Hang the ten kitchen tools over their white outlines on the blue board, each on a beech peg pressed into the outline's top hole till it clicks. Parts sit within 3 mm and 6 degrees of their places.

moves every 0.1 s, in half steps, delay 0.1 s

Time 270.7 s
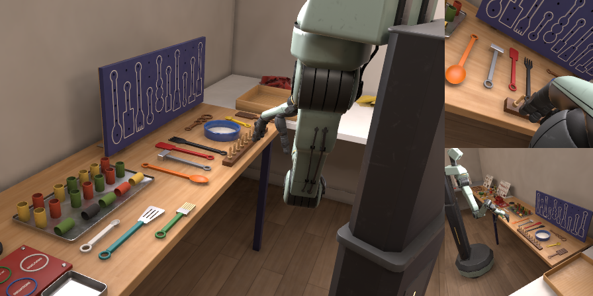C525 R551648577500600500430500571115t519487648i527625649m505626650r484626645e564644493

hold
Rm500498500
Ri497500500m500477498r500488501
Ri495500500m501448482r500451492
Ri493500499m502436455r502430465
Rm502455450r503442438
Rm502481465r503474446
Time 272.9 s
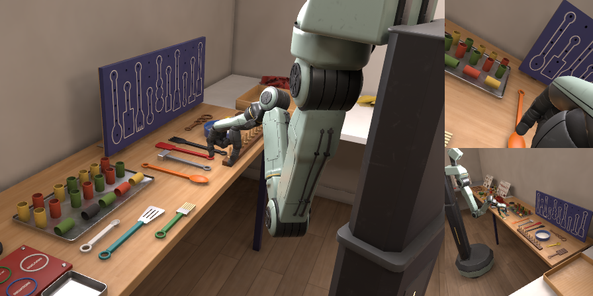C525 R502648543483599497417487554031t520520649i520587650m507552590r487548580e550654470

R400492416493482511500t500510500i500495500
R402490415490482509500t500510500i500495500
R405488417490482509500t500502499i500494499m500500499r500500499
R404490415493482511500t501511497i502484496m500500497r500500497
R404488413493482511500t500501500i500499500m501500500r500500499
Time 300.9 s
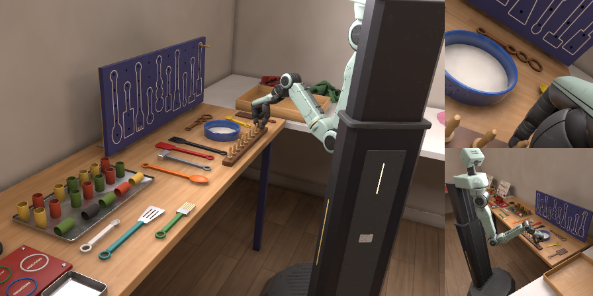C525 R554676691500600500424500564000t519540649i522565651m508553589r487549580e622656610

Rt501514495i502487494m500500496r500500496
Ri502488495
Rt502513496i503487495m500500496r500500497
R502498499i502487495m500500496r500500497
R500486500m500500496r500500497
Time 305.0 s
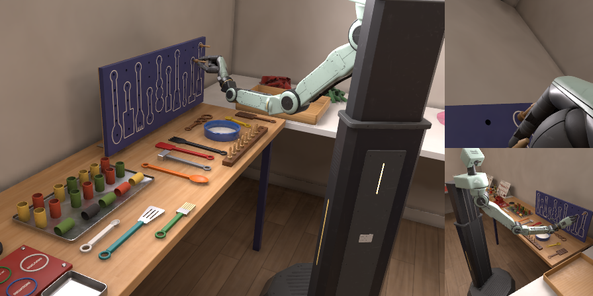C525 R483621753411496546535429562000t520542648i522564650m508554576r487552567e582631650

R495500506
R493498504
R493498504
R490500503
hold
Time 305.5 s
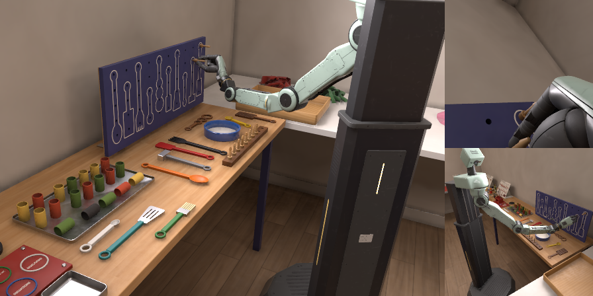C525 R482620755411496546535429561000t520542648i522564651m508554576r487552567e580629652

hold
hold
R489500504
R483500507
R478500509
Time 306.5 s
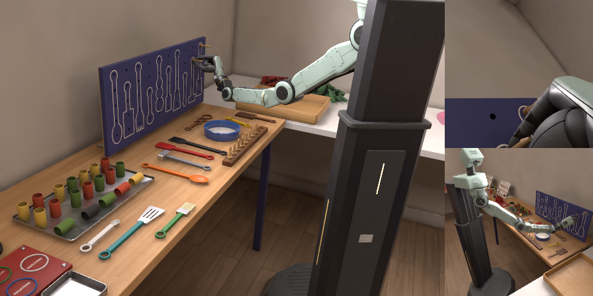C525 R479621756411496546535430562000t519542648i522564650m508554576r487552567e576623655

R489500505
R496500501
R502500499
R504500499
hold
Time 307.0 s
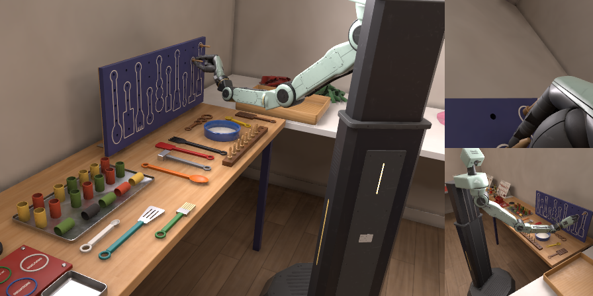C525 R479621756411496546535429562000t519542648i522564650m508554576r487552567e578626653

R502498499
R504498501
hold
Rt502510497i502490496
R502498499t500503499i500497499
Rt499500500i500501500
Rt500499500
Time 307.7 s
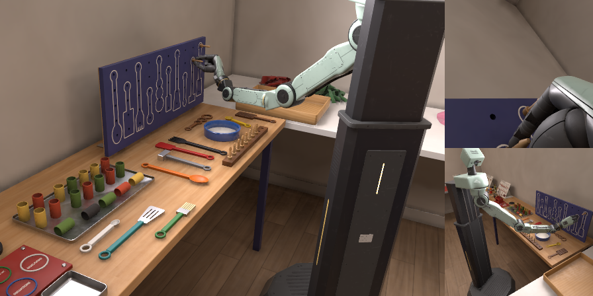C525 R479621756411496546535430562000t519540649i522565650m508554576r487552567e578626653

R502500499i500501500
Ri500501500
Rt500498500i499503500
Rt501494500i499508500m500499503r500498503
Rt501490500i499513500m500500505r500497507
Rt501494500i499510500m500499509r500497508
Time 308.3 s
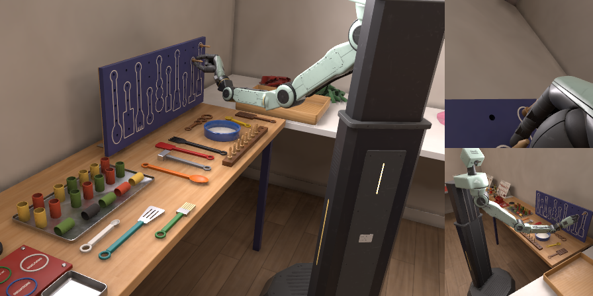C525 R480621756411496546535430562010t519534649i521573650m508553579r487550571e578626653

Rt500498500r500499507
Rt500502500m500501504r500500505
R502500499t500503500m500500503
R508500498r500500502
R517500493m499500502
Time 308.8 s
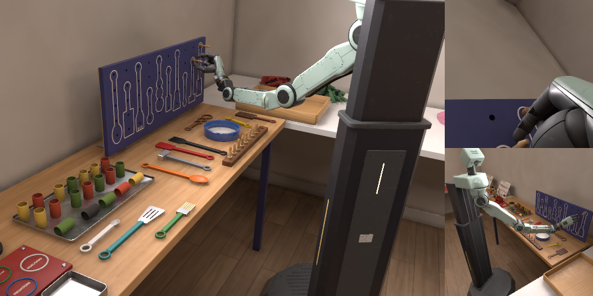C525 R480620755411496546535430562013t520533649i521578650m508553587r487549579e579627653

R527500487m499500502
R538500482m500500502
R549500476499500498500
R554500473498500494500m500500501
R552504467496500487500
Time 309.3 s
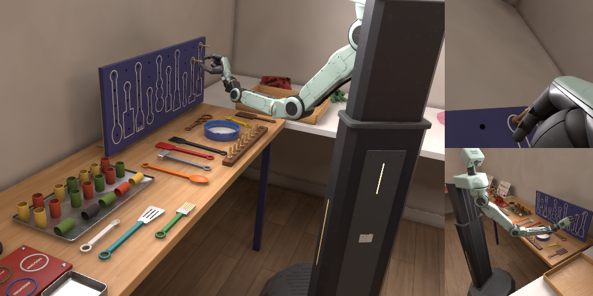C525 R491621750411499546533429562013t520534649i521578650m508553589r487549579e590639644

R546512460495498478500
R544518453494496473500
R545522448492496467500
R547526443492494463500
R548528439491494459500
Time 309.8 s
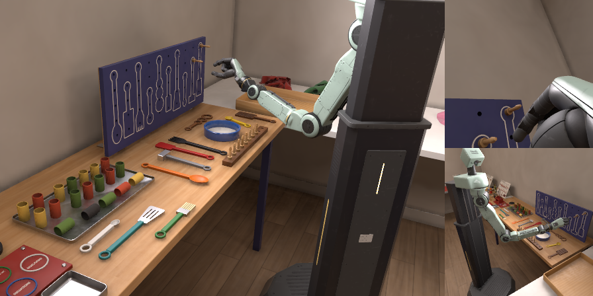C525 R504628737414527542511428568013t520534649i521578650m508553589r487549579e606650628

R548528433491490457500
R550528432492488454500
R550530432491488452500
R552532433489488451500
R554534433489486451500
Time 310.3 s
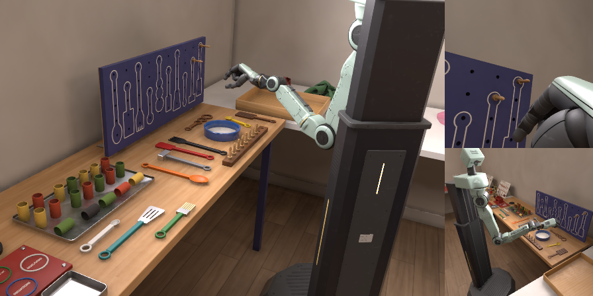C525 R519638717431565531474438574013t520534649i521578650m508553589r487549579e616655616

R554534431489484451500
R555536428488482449500
R557536428486480450500
R559538427486480448500
R559540427486480448500
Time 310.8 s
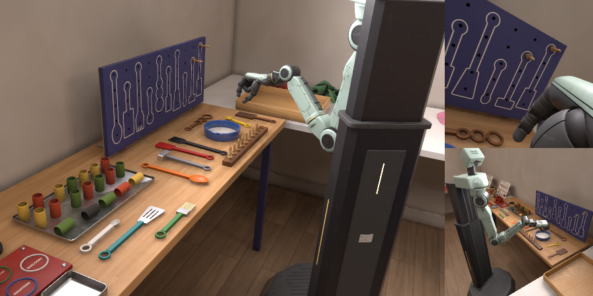C525 R536649696465593514440466572013t520534649i521578650m508553589r487549579e619656613

R558544430484480448500
R549546441486482454500
R536544455489484464500
R519540475491490478500
R504536492495496489500
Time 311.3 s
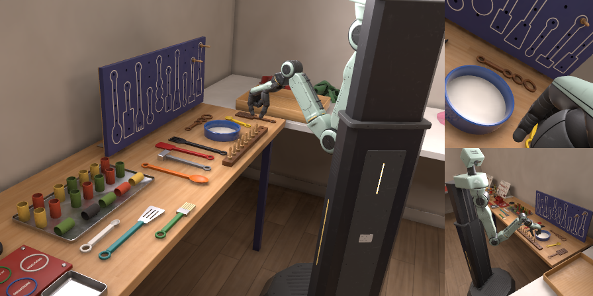C525 R550661681498600501424498565013t520534649i521578650m508553589r487549579e620656611

R498522501
hold
hold
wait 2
R499510503
R497522503
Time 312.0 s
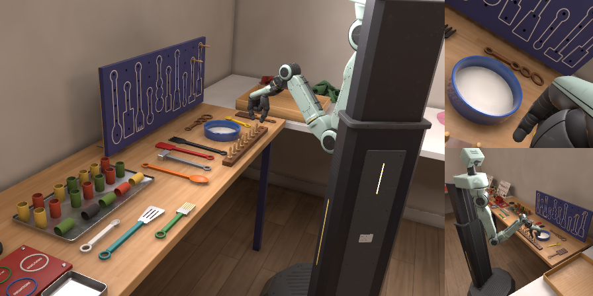C525 R550664681500600500423500564013t520534649i521578650m508553589r487549579e620656611

R499532503
R500540500
R500540500
R500534500
R500524500
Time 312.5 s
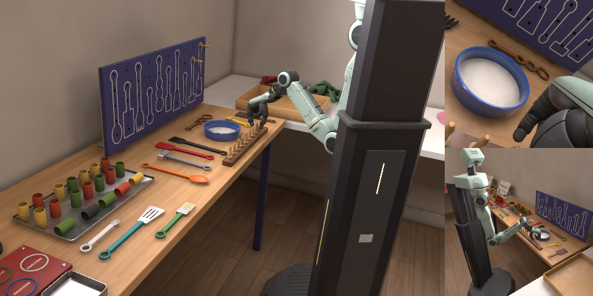C525 R549673682500600500423500564013t520534649i521578650m508553589r487549579e623657607

R500514500t500502500i500497500
R500506500t500505500i501494500
Rt500505500i501494500
Rt500505500i501494500
Rt500505500i500494500
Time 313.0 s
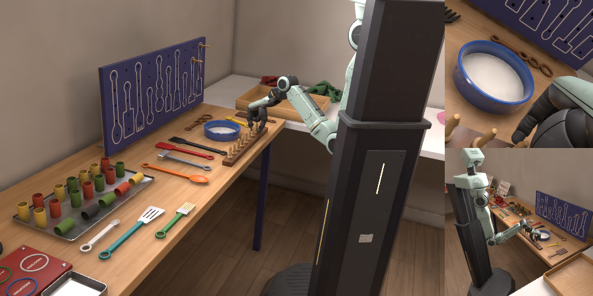C525 R549676682500600500423500564005t520538649i522573651m508553589r487549579e624657606

Rt500505500i500494500
Rt500505500i501494500
Rt500501500i501495500
R500500500t500506498i501493498m500500499r500500499
Rt501509497i501492496m500500496r500500496
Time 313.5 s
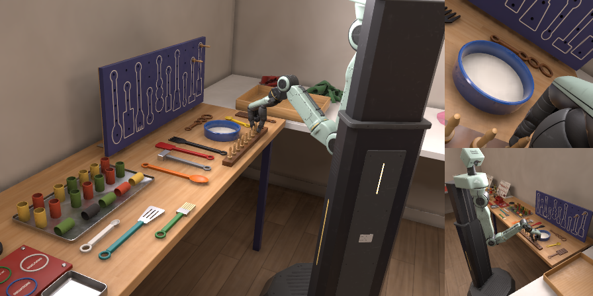C525 R549676682500600500423500564000t520542649i522566651m508553589r487549579e624657606

Rt501513496i501489496
Rt502514496i502488496m500500496r500500496
R500498500i502487496m500500496r500500497
R500484500t502514496i502485495m500500496r500500497
R500470500t502515496i503484495m500500496r500501497
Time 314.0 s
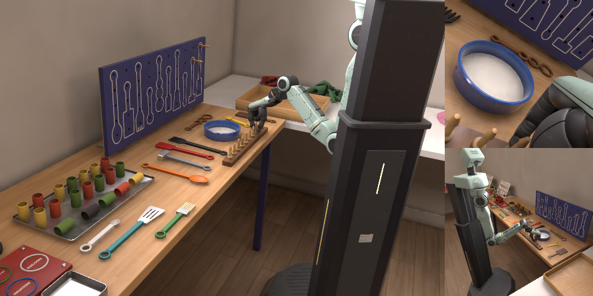C525 R549676682500600500423500564000t519544649i522566651m508553583r487549574e623657606

R500460506500500506500
R495456516498500515500t503516495i503484494m500500496r500501497
R484458528498502528500
R471460541496506541500m500501497r500501497
R457462549495508550500
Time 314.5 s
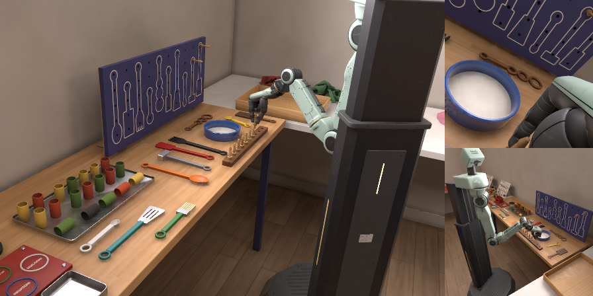C525 R546664686484599499425488565000t519544649i523565651m508553577r487550570e622656610

R448464554493508559500
R442468556493510563500
R442472556493514563500
R440476555490516562500
R438478555490518562500
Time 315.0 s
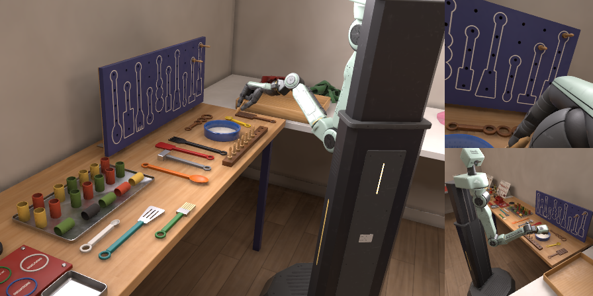C525 R529654701435576497447457573000t519544649i523566651m508554576r487551568e622656613

R433476554489522558500
R432476551488526556500
R431478547487528552500
R430478545487530546500
R429478541487532540500
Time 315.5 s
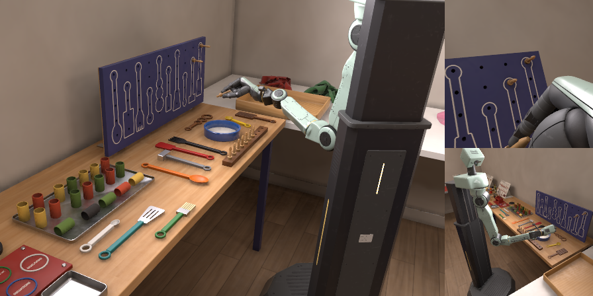C525 R510645716406534508489449586000t519544649i523566651m508554576r487551568e615655618

R428478539486534536500
R427478535487534533500
R425480534487536533500
R425484534485536532500
R429488528486528523500t504516495r500501499
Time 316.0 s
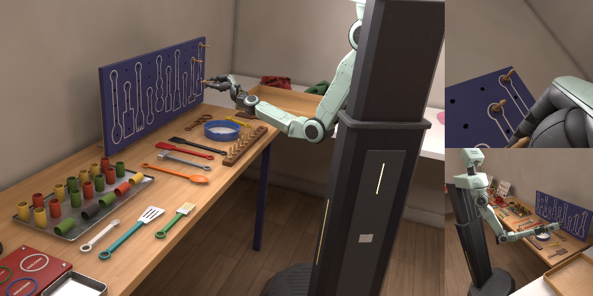C525 R491638729407504536532464588000t519544649i523566651m508554576r487551568e597648627

R438494522487520512500
R455498516492512507500
R472498511
R487500504
hold
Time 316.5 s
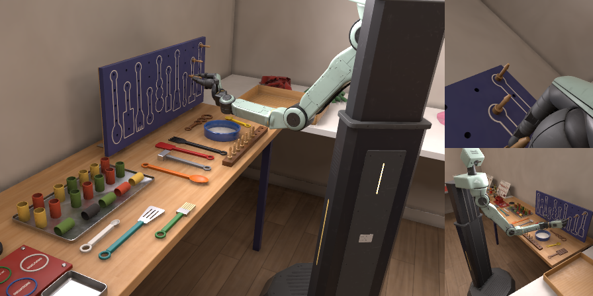C525 R479636735412497547546474585000t520544649i523566651m508554576r487552567e584641632

R499500498499500498500
hold
R500500500
hold
hold
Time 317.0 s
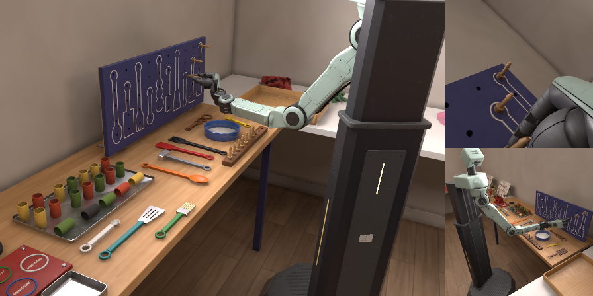C525 R478636734412498547546474585000t520544649i523566651m508554576r487552567e584641632

R492502502
R484502503
R484502503
R489502505
R494500508
R496500508
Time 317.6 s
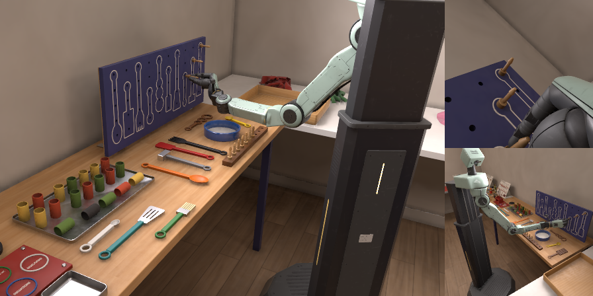C525 R475637736412498547546474585000t520544649i523566651m508554576r487552567e581639634

R495500506t505516495
R495500504
R493500504
R490500503
hold
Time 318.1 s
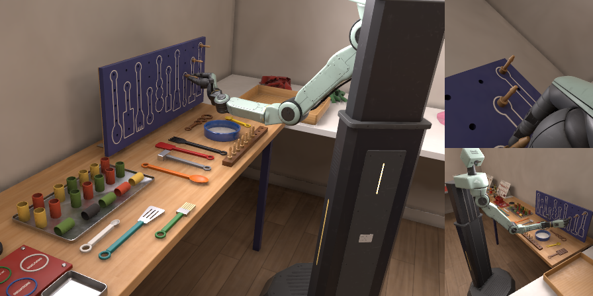C525 R474637737412498547546474585000t521544649i523565651m508554576r487552567e579637636

hold
hold
R491500505
R483498507
R476498512
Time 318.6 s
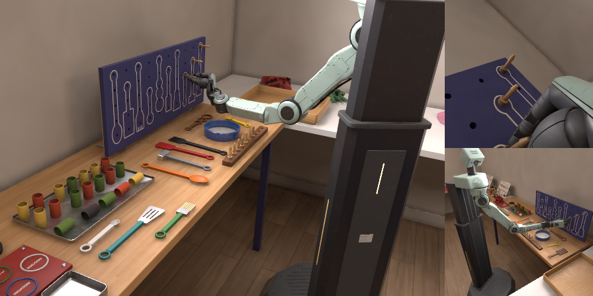C525 R473637737412498547546474585000t521544649i523565651m508554576r487552567e578636637

R473500513
R471500513
R474500512t500516495i502484494
hold
R478500511
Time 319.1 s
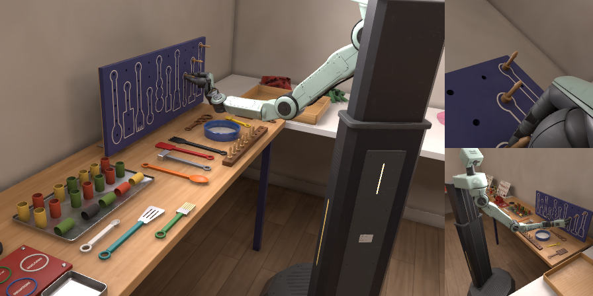C525 R471636738412498547546474585000t520543649i522565651m508554576r487552567e575633638

R488502508
R495502504
R499502503
R500502500
R500502500
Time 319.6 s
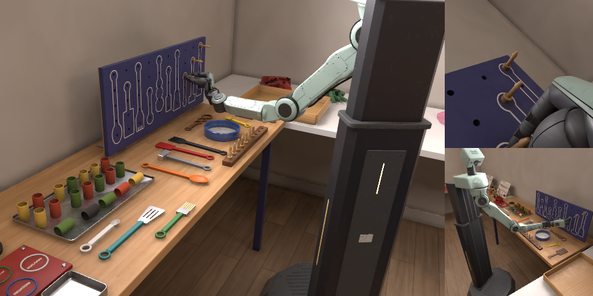C525 R471636738412498547546474585000t519543649i522565651m508554576r487552567e577635637

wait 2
Rt500508498i501492498
Rt499500500i500499500
Rt500499500i500501500
hold
Rt500500499i500501499
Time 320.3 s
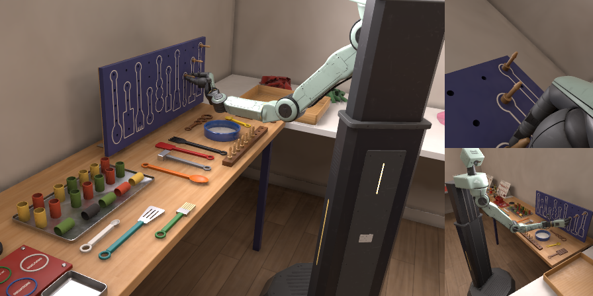C525 R471637738412498547546474585000t519541650i522567651m508554576r487552567e577635637

Rt500499500
Rt500495500i499505500m500500501r500500501
Rt500492499i498511499m500501504r500498506
Rt500491499i498511499m500498508
Rt500496500i499507500m500499505r500499506
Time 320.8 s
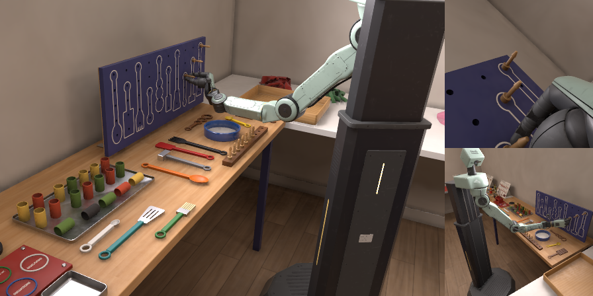C525 R471637738412498547546474585010t519535649i521574650m508554579r487550571e576635637

Rt500500501m500497506r500499506
Rt500502500m500499505r500499506
R506498498m500499504
R515500493m500501502
R527500487m500501502
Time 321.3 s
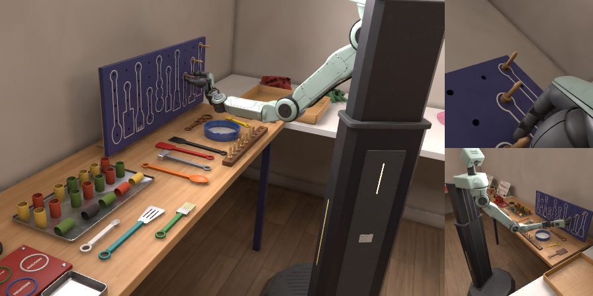C525 R472637738412498547546474585012t519534649i520579650m508551588r487549579e578636636

R540500481
R553500475503496497500r500500501
R565500467508488493500
R570502463512478486500
R569508460516470476500
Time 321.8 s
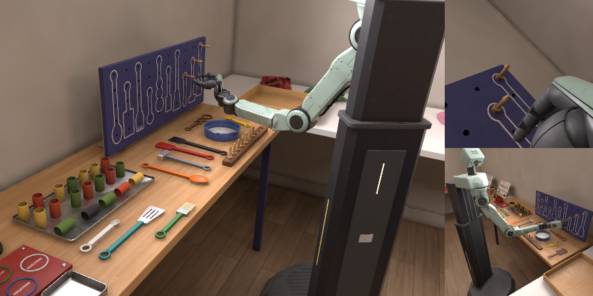C525 R485637731409501542539469587012t519534648i520579650m508552589r487549580e595648627

R566512456518466471500
R561514454518464469500
R558514452517464467500
R559512448516464466500
R558514444518466463500
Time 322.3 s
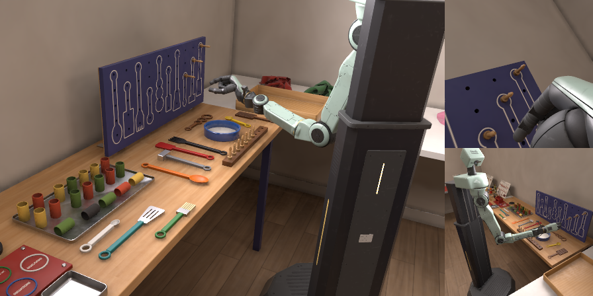C525 R502642717404525514499450587012t519534648i520579650m508552589r487549580e614654618

R558516444518468459500
R557518442519468454500
R555518441518470450500
R552516440517472448500
R552516440516476445500
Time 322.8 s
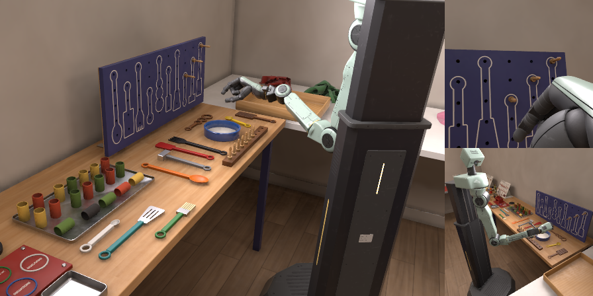C525 R518648699421562496454446571012t519534648i520579650m508552589r487549580e621656612

R552516440514478443500
R552516440514478443500
R550518440514480443500
R549518441512482444500
R547520443510484445500
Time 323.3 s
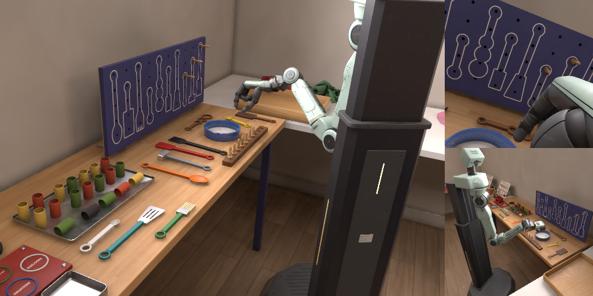C525 R534654682463593496420471553012t519534648i520579650m508552589r487549580e621656612

R541524451509486449500
R532528461506488458500
R519532475504494472500
R508532491502498485500
R502522499
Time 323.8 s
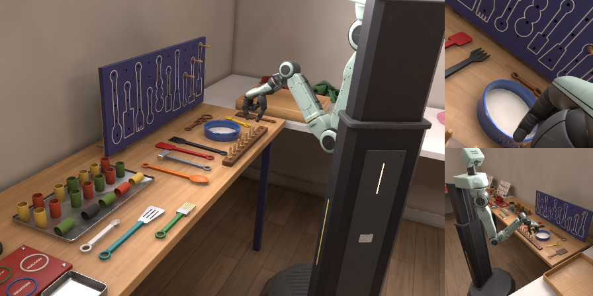C525 R544662671499600501410498543012t519534648i520579650m508552589r487549580e620656610

hold
R498502501
hold
R500500500
R503506501
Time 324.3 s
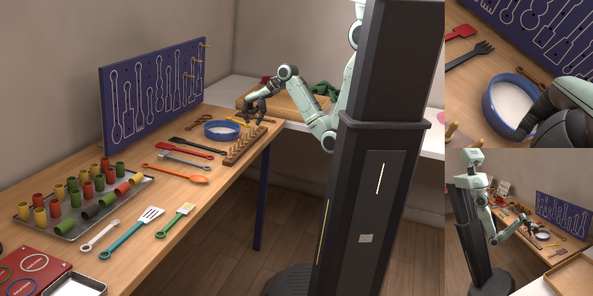C525 R544664671500600500410500543012t519534648i520579650m508552589r487549580e620656610

R503516503
R503528503
R503538501
R500540500
R500536500
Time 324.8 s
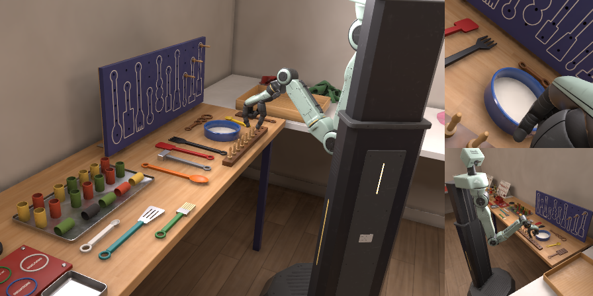C525 R545671672500600500410500543012t519534648i520579650m508552589r487549580e623657607

R500528500
R500518500i500499500
R500510500t500503500i500495500
Rt500504500i501494500
Rt500504500i501494500
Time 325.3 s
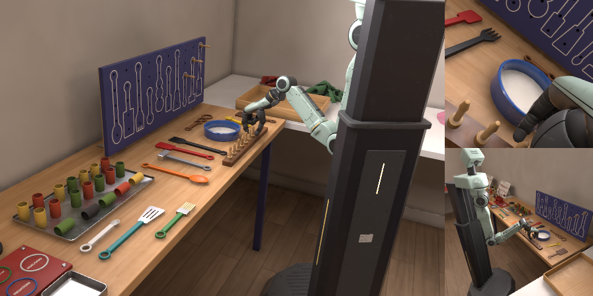C525 R544676672500600500410500543009t519536648i521576650m508552589r487549580e624657605

Rt500504500i501494500
Rt500504500i500494500
Rt500504500i500494500
Rt500504500i501494500
Rt500499500
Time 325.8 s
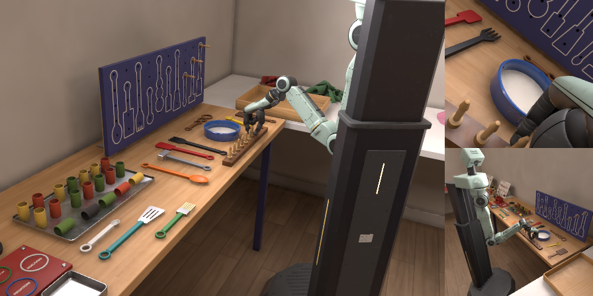C525 R544676672500600500410500543000t519541649i522567651m508552589r487549580e624657605

Rt500505498i501494497m500500499r500500499
Rt501510497i501490496m500500496r500500496
Rt502514496i502490496
Ri502490496m500500496r500500496
Ri502488496m500500496r500500497
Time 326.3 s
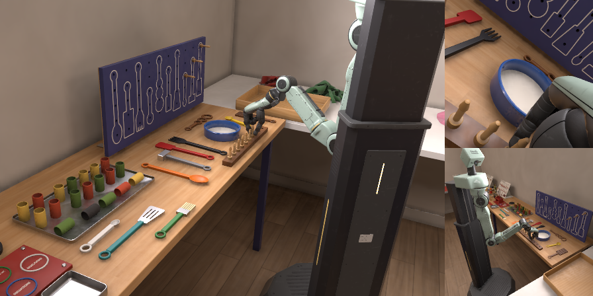C525 R544676672500600500410500543000t519543648i522565650m508552586r487549576e624657605

Rm500500496r500500497
R500490500m500500496r500500497
R500476500m500500496r500501497
R499466503501500502500
R496458508502500506500m500501497r500501497
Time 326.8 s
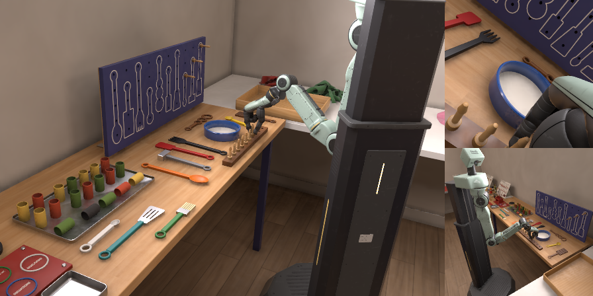C525 R544673672499600500410499543000t519543648i522565650m508552579r487550571e623657606

R483450518505504515500
R465446528506510527500m500501498r500501497
R446440536510512539500
R433434542513514548500
R426430546512516553500t502514496i502487495r500501500
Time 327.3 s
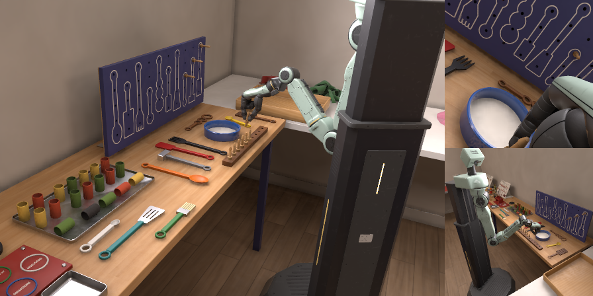C525 R534658680476597508416475548000t519543648i522565650m508554576r487551568e621656609

R423430547514516557500
R422432545514516557500
R426438544511514555500
R428438544510512553500
R432440542510512553500
